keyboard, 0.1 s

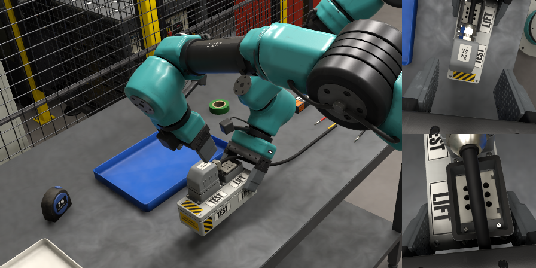R 12 754 945, -51 70 -50, -70 0 71, 75. L -69 606 872, 29 90 32, 73 1 -69, 66. Camera 841, -5 55 83, 100 9 0

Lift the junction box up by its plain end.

R> a1 r4 s1 x10 L> w2
